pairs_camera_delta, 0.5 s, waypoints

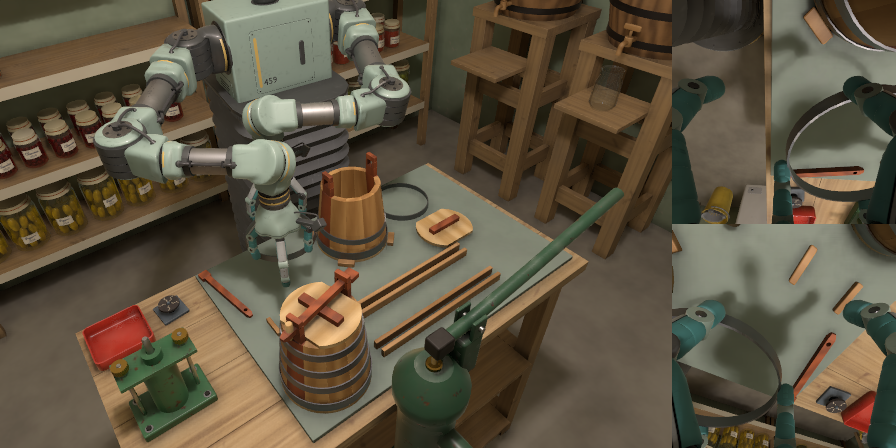R -110 75 1050, 4 79 62, -78 41 -47, 109, tips 0 -63 147, 54 31 147, -54 33 147. L -138 -45 1194, 3 75 67, 93 22 -29, 109, tips 0 63 147, 54 -31 147, -53 -33 147. Base. Camera 856, -4 -76 -65

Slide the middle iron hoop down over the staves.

R: position x=+14 y=-105 z=-70 rotation rx=+2.7 ry=-0.2 rz=+0.3 grip=+2 thumb thumb_x=+0 thumb_y=-1 thumb_z=-1 index index_x=+0 index_y=+0 index_z=+0 middle middle_x=-3 middle_y=-4 middle_z=-1 | L: position x=+17 y=-103 z=-73 rotation rx=-2.5 ry=+0.8 rz=+0.0 grip=+2 thumb thumb_x=+0 thumb_y=+1 thumb_z=+0 index index_x=+0 index_y=+0 index_z=+0 middle middle_x=-4 middle_y=+5 middle_z=+0 | base forward=+0 left=+0 turn_left=+0.0
